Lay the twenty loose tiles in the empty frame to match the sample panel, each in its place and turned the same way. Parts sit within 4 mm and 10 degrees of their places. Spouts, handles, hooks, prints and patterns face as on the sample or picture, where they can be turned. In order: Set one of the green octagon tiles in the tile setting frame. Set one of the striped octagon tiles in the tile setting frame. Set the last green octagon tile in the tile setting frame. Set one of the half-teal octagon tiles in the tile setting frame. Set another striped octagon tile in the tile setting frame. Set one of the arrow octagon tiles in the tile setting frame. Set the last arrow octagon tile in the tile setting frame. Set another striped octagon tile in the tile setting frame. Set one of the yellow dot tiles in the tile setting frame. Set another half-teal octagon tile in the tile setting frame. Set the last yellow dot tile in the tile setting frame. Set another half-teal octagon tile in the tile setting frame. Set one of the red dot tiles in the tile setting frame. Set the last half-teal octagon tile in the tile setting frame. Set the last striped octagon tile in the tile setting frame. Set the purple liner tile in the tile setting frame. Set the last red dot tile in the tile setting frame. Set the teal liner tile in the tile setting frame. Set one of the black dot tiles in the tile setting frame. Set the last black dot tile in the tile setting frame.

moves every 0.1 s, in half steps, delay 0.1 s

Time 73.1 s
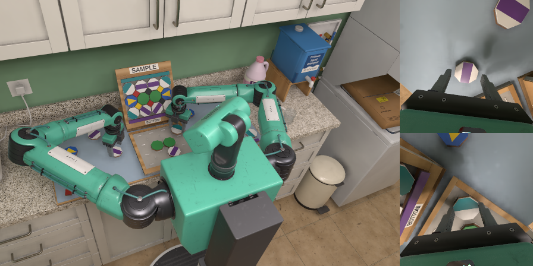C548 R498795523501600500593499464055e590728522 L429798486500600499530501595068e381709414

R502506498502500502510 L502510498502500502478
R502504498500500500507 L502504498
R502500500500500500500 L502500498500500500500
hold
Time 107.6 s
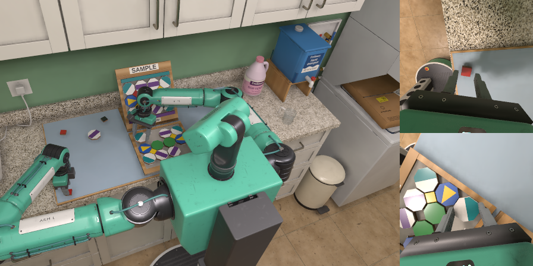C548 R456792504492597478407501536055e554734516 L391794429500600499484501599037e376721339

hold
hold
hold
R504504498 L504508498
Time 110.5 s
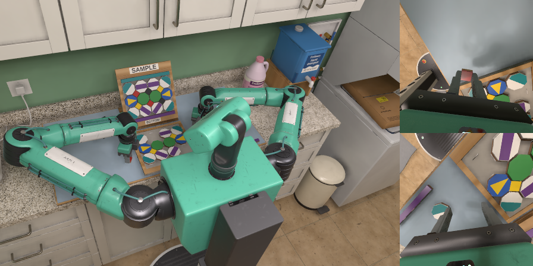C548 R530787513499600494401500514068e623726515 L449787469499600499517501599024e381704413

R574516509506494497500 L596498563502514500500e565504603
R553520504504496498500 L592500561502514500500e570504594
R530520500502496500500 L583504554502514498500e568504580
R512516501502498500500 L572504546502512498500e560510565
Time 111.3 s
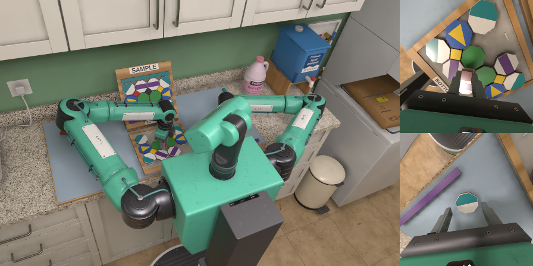C548 R549793516500600499400500508068e640727506 L484790492499600498535502594024e408706448

L504506500
hold
hold
hold
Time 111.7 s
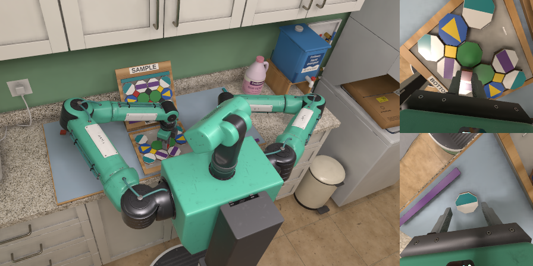C548 R548793516500600499400500508068e640727506 L485792493499600499536501593024e409707450

hold
R496498497 L496500497
L494500497
hold
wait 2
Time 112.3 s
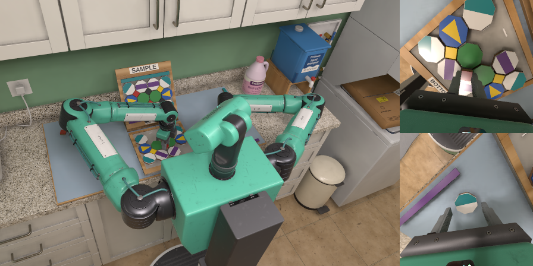C548 R548793516500600499400500508068e640727506 L484792493499600499536501593024e409708449

R500508496500494500500 L500502496
R499520494500490500500 L500508496
R499522494 L500512498
R500520496500498500500 L500510498
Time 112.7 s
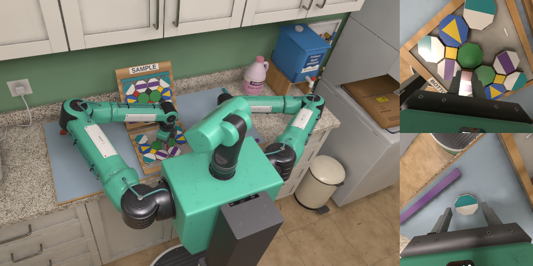C548 R548796515500600499400500504068e639728506 L485793493499600499536501593024e409708450

R500516498 L500506498
R498510498502500500478 L500504496500500500510
R498504498 L498502496500500500505
R500500496500500500500
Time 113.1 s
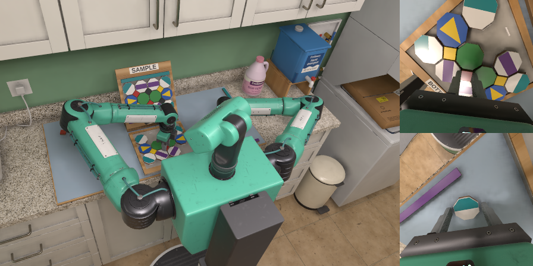C548 R548800515500600500400500503055e639730507 L485795493499600499536501593033e409709450

hold
hold
hold
hold
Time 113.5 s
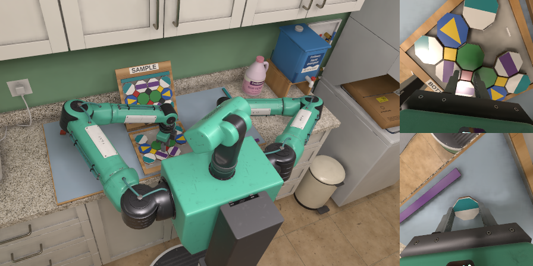C548 R548800515500600500400500503055e639730506 L484795493499600499536501593029e409710450

hold
R500496498 L500496498
R500482498500496500500 L498482498
R496464497500490500500 L490466499500498500500
R480452488500474500500 L460462505500492500500e475478475
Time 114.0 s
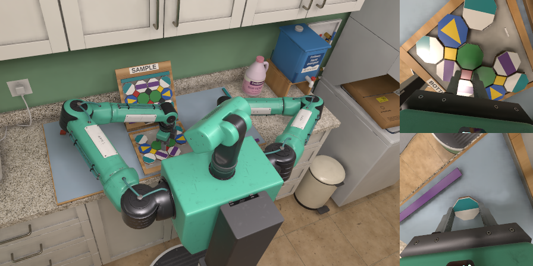C548 R548797515500600499400500501055e639729506 L484793493499600499536501593029e409709450

R463450478500458500500e466478522 L429468511502486500539e461484462
R444460468500448500500 L403482516500480498500e450494452
R431472462500442500500 L390490519500478498500e449500448
R427484458500438500500 L386496520500478500500e454504449
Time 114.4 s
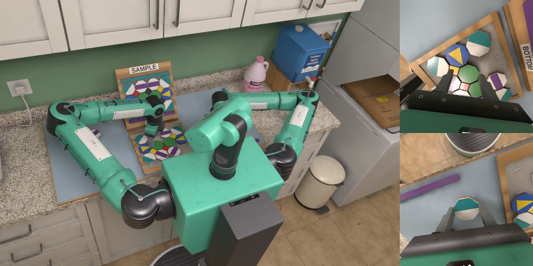C548 R537788509500600499407500463055e629725512 L465787497500600499522501597068e398705439

R427494458500438500500 L388498520500478502500e458506451
R427498458500440500500 L390500519500478502500e464508456
R429500458500442500500 L390500519500478500500e471506461
R435504461500446500500 L388498522500478500500
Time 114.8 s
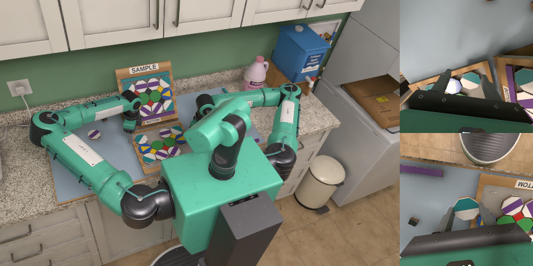C548 R521788501501600499433500426055e611725519 L440788502500600499506501600068e389706428

R444510466500452502500 L388498520500478502500
R457514475500462502500 L392498519500480502500
R470516482500472500500 L395498519502480502500
R482514488500480500500 L405502517502482500500e493508491
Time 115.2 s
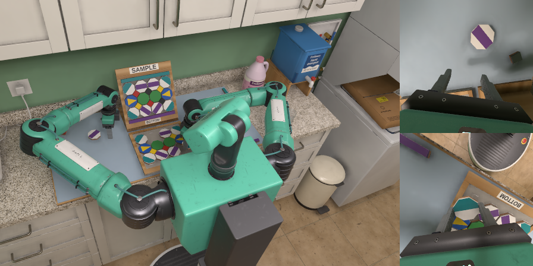C548 R511791495501600499459500409055e599727521 L416788506500600499490501599068e385709422

R493510493500488502500 L417508516500484500500
R500506498500494502500 L439516511500486502500
L457520507500490502500
L474518503500492502500
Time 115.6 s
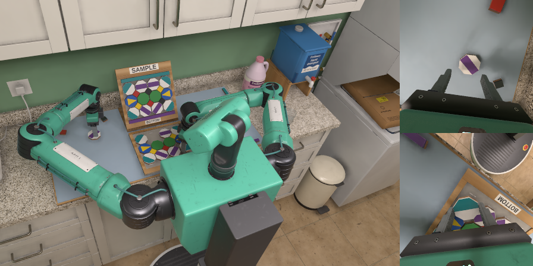C548 R509793495501600499464500407055e598728521 L401791509500600499480501598068e384711421

L488514501
L500508500
hold
hold
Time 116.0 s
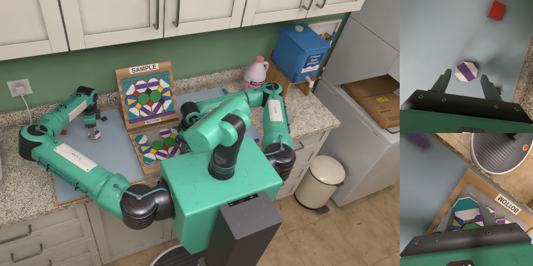C548 R509793495501600499464500407055e598728521 L399794509500600499478501597068e384713421

L502498498
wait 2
R504498498
L504498500
R504498500
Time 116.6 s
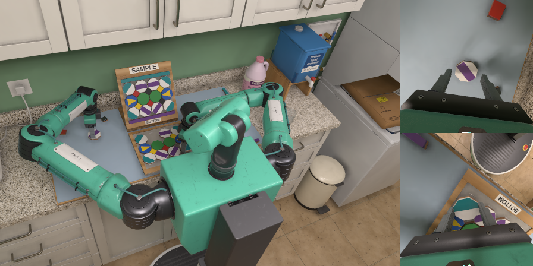C548 R510792495501600499464500407055e598728521 L399794509500600499478501597068e384713422

hold
hold
hold
R502506498 L504508498500498500500
R502512498 L504518498
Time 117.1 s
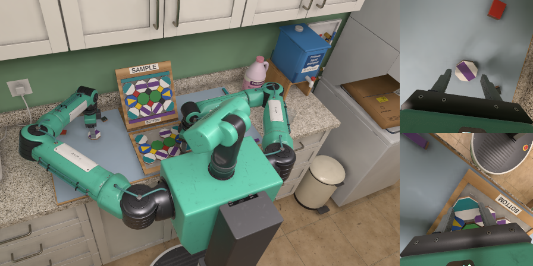C548 R510793495500600499464500407055e598728521 L400794510500600499477501597068e384713422

R502514498 L502522500
R502514500 L500518500
R502512500 L502514498
R502508498500500500510 L502510498500500500478
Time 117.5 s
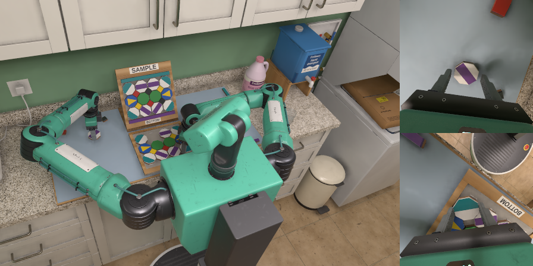C548 R510796495501600499464500407055e598730521 L400798510500600499477501597068e385715422

R502502498500500500507 L502504498
hold
hold
R502496498 L502496498
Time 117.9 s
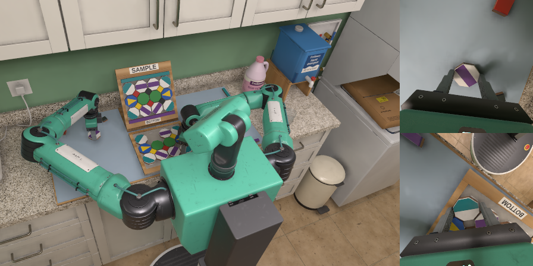C548 R510797495501600499464500407062e598731521 L400800510500600498477501597055e385716423

R502480498500498500500 L504478498502502500500
R510462499500492500500 L510456497502504500500
R541456503502480500500 L539442489500512500500e504466503
R575460507500468500466 L576444483498522500500
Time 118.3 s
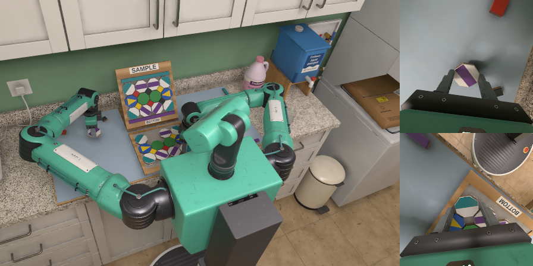C548 R512792495501600499469500405062e599728521 L401794509500600499479501598055e384714421

R602474510500458500500 L607460483500526500500
R614490512500454500500e621484465 L623480485500528500500
R617496514500452500500 L626494489500530500500
R614498512500454500500 L626498495500530500500e534496552
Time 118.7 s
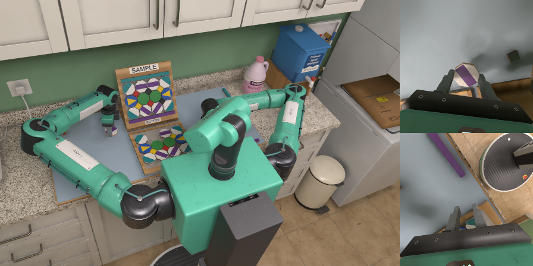C548 R537787498500600500504500400028e628723513 L428787506499600499502501600055e387708426

R604506510500458498500 L627498501500528500500e544494561
R590510509500462498500 L626498505500528500500e550496564
R569516508500468500500 L614502510500526498500e552502562
R551520504500476500500 L600506514500524498500
